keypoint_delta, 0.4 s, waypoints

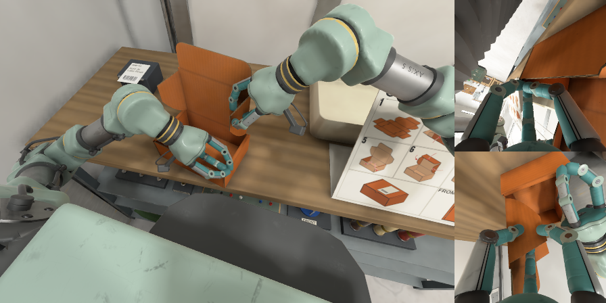R 30 343 342, -51 82 25, -85 -44 -28, 26, tips 0 -21 147, 17 11 147, -19 11 147. L -10 444 255, 68 72 -13, -52 60 62, 7, tips 0 -6 139, 4 -14 146, -8 -11 149. Base. Head 19 55. Camera 1364, 0 82 57, 100 0 0

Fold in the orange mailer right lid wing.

R492504510504506490496494510t500500500i500502500m500500500 L502508501500499495494507503t500506505i495515496m512513492 B500500500
